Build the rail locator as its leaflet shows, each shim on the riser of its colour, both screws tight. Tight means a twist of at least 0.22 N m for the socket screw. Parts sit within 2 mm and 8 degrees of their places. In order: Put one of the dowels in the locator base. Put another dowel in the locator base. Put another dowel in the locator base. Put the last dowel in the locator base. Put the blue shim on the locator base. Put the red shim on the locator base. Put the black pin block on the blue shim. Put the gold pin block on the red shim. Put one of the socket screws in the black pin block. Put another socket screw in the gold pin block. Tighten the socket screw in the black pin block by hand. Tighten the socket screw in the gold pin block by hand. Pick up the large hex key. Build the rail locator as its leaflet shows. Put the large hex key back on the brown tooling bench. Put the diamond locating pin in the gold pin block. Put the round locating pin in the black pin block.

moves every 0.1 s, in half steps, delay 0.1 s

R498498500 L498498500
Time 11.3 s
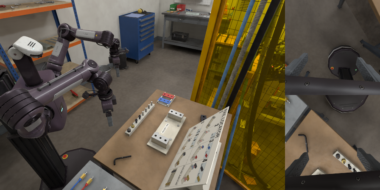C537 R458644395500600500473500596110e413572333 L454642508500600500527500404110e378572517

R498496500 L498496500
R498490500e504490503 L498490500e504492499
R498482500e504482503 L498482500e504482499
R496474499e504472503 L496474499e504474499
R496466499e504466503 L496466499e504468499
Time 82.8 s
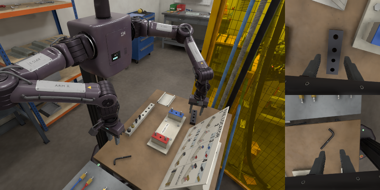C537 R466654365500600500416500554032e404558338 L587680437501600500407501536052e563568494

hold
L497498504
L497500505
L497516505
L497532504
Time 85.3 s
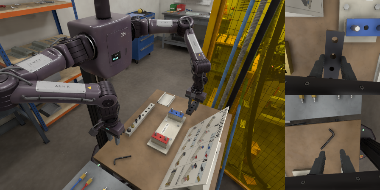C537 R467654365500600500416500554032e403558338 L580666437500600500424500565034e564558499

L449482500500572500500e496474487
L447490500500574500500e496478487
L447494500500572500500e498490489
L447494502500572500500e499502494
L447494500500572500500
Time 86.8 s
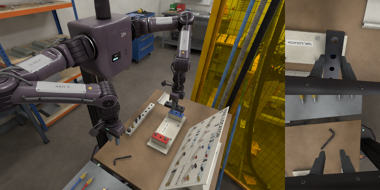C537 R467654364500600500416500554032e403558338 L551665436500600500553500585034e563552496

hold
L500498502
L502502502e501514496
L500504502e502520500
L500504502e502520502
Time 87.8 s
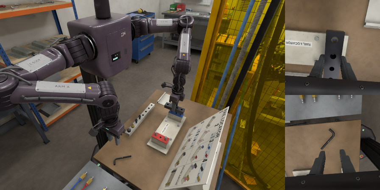C537 R467654364500600500416500554032e404558338 L552668436500600500553500585034e564557497

L499506504
L499506504
L498504502
L498504502
L500504502
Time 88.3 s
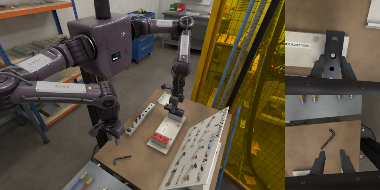C537 R467654364500600500416500554032e404558338 L552671436500600500553500585034e564559496

L499506504
L497506504
L498502502
hold
hold
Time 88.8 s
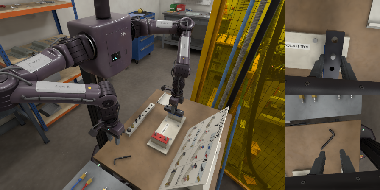C537 R467654364500600500416500554032e404558338 L552673436500600500553500585034e564560495

L500494502
hold
hold
hold
L497498504500500500530
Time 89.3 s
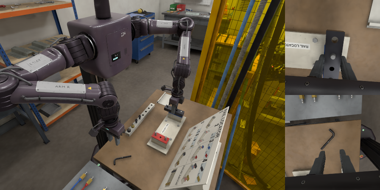C537 R467654364500600501416500554032e404558338 L552673436500600500553500585034e564560495

hold
hold
hold
hold
L500500502
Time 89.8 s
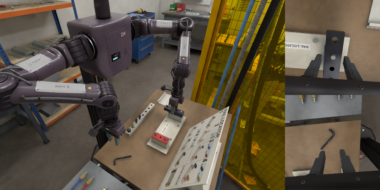C537 R467654364500600500416500554032e404558338 L552673436500600500553500585056e564560495

hold
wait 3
L499498504
L499484504
L500466502
L510452502500492500500
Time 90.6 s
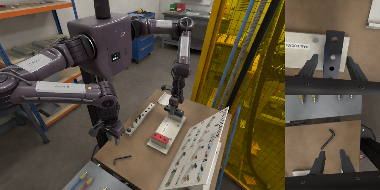C537 R467654364500600501416500554032e404558338 L552672436500600500553500585064e564560496

L526448501500480500500
L551466498500460500500
L581492494500440500500
L597512495500428500500
L599522493500426500500e500524480
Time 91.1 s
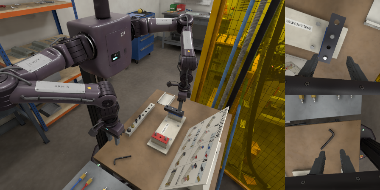C537 R466654364500600500416500554032e404558338 L566663434500600500519500598064e564558499

L597528495500426500500e500526469
L597532495500426498500
L597534493500426498500
L595534493498426498500
L585530495498434498500
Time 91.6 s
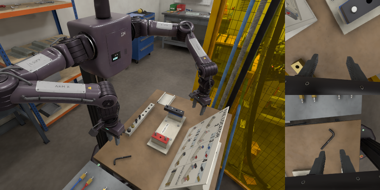C537 R467654365500600500416500554032e404558338 L593672432500600501450499586064e562568488

L568526497500448500500
L558522497500458500500
L539522498500468498500
L520524500498482498500e463542440
L508516502498494498500e476526465
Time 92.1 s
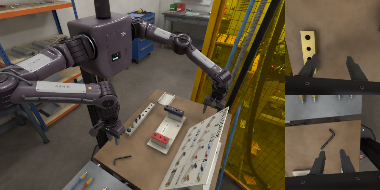C537 R467654364500600500416500554032e404558338 L610680430499600500418499557064e554580470

L501504504e487512483
L497498505500500498500
hold
hold
B505500500
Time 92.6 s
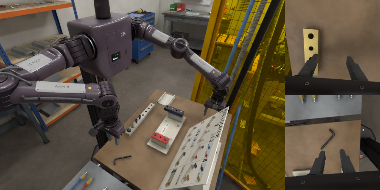C537 R467654364500600500416500554032e403558338 L611681430500600500417500556064e553581469

B515500500
B524500500
B527500500
B523500500
B512500500
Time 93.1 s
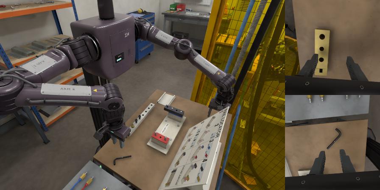C537 R474654359500600500416500554032e411557333 L618681426500600500417500556064e560582464

hold
hold
hold
hold
hold
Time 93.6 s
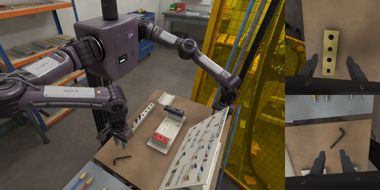C537 R475654359501600500416501554032e412558331 L620680424500600500417500556064e563581463

hold
hold
hold
hold
L492510509498500500494
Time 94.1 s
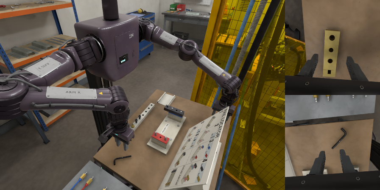C537 R477654358500600501416500554032e413558331 L621682423500600500417500556064e563581463

L492530509
R502500500 L495536507
L495528503
L495514503
hold
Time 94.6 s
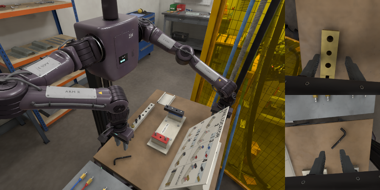C537 R477654358500600501416500554032e413558331 L620689424500600500417500556058e558588459

hold
hold
hold
hold
hold
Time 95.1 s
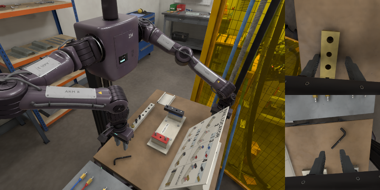C537 R476654358500600501416500554032e413558331 L620689424500600500417500556058e558588459

L493496505500498500460
L493496505500498500460
L495496505500500500460
hold
L495498507500500500460
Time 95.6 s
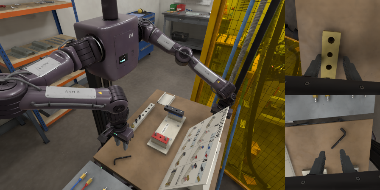C537 R476654358500600501416500554032e413558331 L621689424500600500417500556034e558588459

L493498507500500500466
L492496509
L488478508500498500500e521474518
L482460511500492500500e542458545
L469450510498482500500e552460576
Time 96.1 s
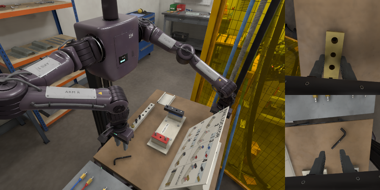C537 R477654358500600501416500554032e413558331 L619687424500600500416500554034e560586460

L455452511498474500500e543474588
L451456511498470500500
L443464509500466502500
L423462509500454502500
L405454514500442500500
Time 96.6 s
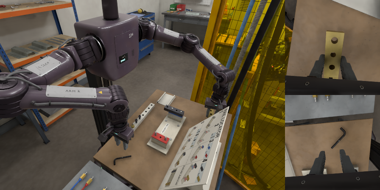C537 R476654358500600500416500554032e413557331 L607677427500600500404500528034e570579483

L401450517498436500500e505496564
L401450517498436502500e505482546
L396452518500436502500e506466530
L397456514500436502500e507458516
L397466504500440502500e507456495
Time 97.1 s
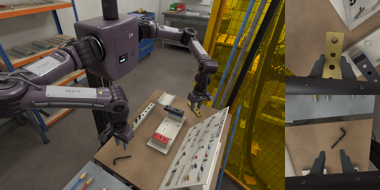C537 R476654358500600500416500554032e413557331 L580664431501600499405501468034e572575501

L400478488500448502500e506460469
L406488459500462502500e504474440
L415494436502474502500e499498416
L417494424500480502500e491496400
L417496426500482500500e485492401
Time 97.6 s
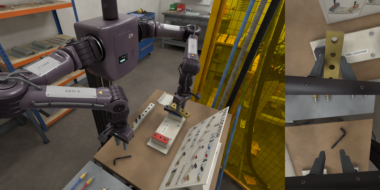C537 R477654358500600500416500554032e414558331 L555661421500600500425500434034e573568491

L418494429500482500500e477498402
L418494429498480502500
L420494429498480500500
L420494431500482500500e455544418
L433496440500486502500e453574440
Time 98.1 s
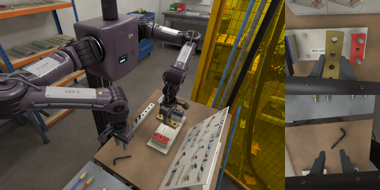C537 R476654358500600500416500554032e414558331 L533661400501600500438500422034e566569464

L464496466498492502500e471554472
L491496494
hold
L501494506500500500500
hold
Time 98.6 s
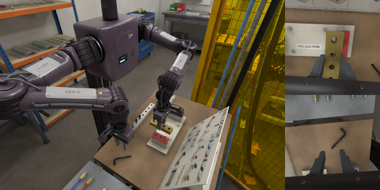C537 R477654358500600500416500554032e414558331 L526661394500600499442499418034e560579457

B499500500
B490500500
B477500500
B469500500
B474500500
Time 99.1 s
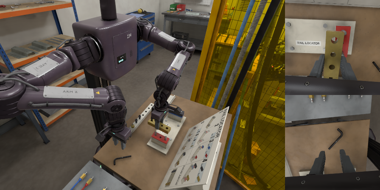C537 R470655362500600501416500554032e406558336 L519661398500600500442500418034e553579461

B487500500
hold
hold
L513502495
hold
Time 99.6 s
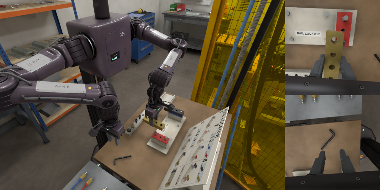C537 R468655364500600501416500554032e405557337 L517662399500600500442500418034e550579463

hold
hold
hold
hold
hold
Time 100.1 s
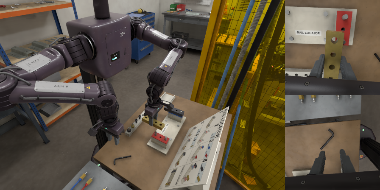C537 R466654365501600500416500554032e404558337 L515661400500600499442500418034e550579463

L509500487500498500500e495488487
L511502474500496500500e489476473
L515504464500496500500e484470466
L518504461498494500500e481472464
L519502465e482484470
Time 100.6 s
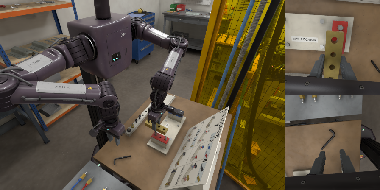C537 R467654364500600500416500554032e404558337 L519663393500600500445500417034e548575459

L515502475500496500500e484496480
L508500489
hold
hold
hold
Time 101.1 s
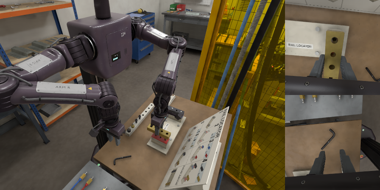C537 R467654364500600501416500554032e404557337 L522665388500600500447500415034e545574455

R497498504
hold
L499496504498500498500
L497498504
L497502505
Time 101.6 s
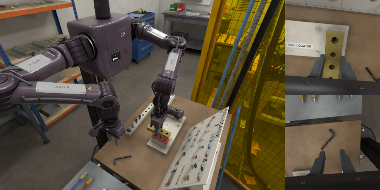C537 R467654364500600501416500554032e404558337 L522665388501600499447500415034e545574455

L497504504
L499504504
L500504502
L500504502
L499504504
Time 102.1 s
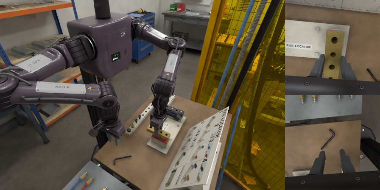C537 R467654364500600501416500554032e404558337 L522667388501600500447500415034e545575454

L499504504
L499504504
L499504504
L499504504
L500504502
